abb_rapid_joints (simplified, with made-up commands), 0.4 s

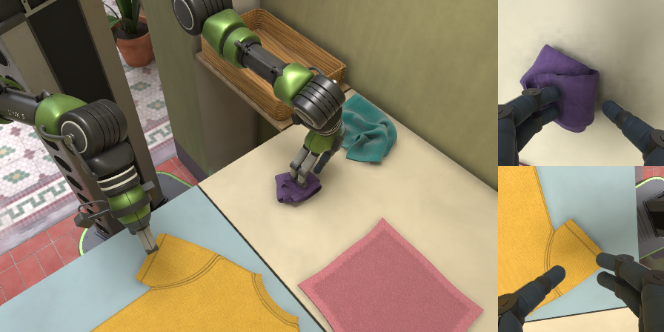R joints -7 -30 128 -23 -64 -144, 332 -228 112, 1 -1 -100, -91 42 -1, 33, tips 0 -26 146, 12 24 146, -12 24 147. L joints -16 8 83 -27 -91 -90, 502 117 37, -6 -22 -97, 26 94 -23, 44, tips 0 31 145, 12 -30 146, -12 -30 146. Torso joints 746. Base. Camera 683 -412 776, -33 51 -79, 84 54 0
T_ROB_R: MoveAbsJ [-7.4,-30.4,127.9,-22.8,-63.7,-143.9], v10, fine, tool0;
T_ROB_R: g_MoveTo 32.7;
T_ROB_R: Set_thumb [0.0,-25.5,145.6];
T_ROB_R: Set_index [11.5,24.3,146.4];
T_ROB_R: Set_middle [-11.5,24.3,146.6];
T_ROB_L: MoveAbsJ [-16.1,8.1,82.6,-26.6,-91.0,-89.5], v10, fine, tool0;
T_ROB_L: g_MoveTo 44.3;
T_ROB_L: Set_thumb [0.0,31.5,145.3];
T_ROB_L: Set_index [11.5,-29.9,146.3];
T_ROB_L: Set_middle [-11.5,-30.0,146.3];
Set_torso [745.6];
Set_base [0.0,0.0,0.0];

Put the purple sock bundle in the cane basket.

T_ROB_R: MoveAbsJ [-7.4,-30.3,127.9,-22.8,-63.7,-144.0], v10, fine, tool0;
T_ROB_R: g_MoveTo 32.8;
T_ROB_R: Set_thumb [0.0,-25.1,145.5];
T_ROB_R: Set_index [11.5,24.2,146.3];
T_ROB_R: Set_middle [-11.5,24.5,146.5];
T_ROB_L: MoveAbsJ [-16.5,8.5,79.4,-26.6,-88.6,-87.8], v40, fine, tool0;
T_ROB_L: g_MoveTo 44.6;
T_ROB_L: Set_thumb [0.0,31.2,145.3];
T_ROB_L: Set_index [11.5,-29.3,146.2];
T_ROB_L: Set_middle [-11.5,-29.3,146.3];
Set_base [0.1,-0.2,0.0];
